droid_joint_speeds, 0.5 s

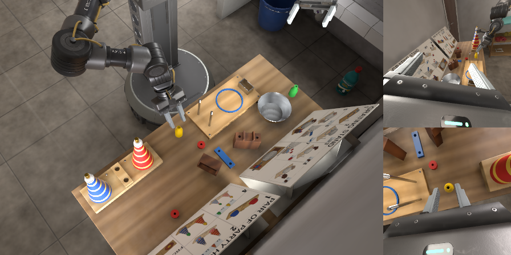R joints 101 46 -118 122 -59 -32 -20, 538 -295 93, 50 1 -87, 2 -100 0, 37. L joints 45 47 -15 112 -56 10 -132, 572 202 337, 44 -89 -14, -83 -34 -43, 110. Torso joints 708. Camera 1007 -595 1190, -34 27 -90, 57 82 3

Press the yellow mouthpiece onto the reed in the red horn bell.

[-0.15, 0.00, 0.00, -0.12, 0.13, -0.07, -0.15, 0.74, 0.00, 0.00, 0.00, 0.00, 0.00, 0.00, 0.00, 0.00, 0.000]
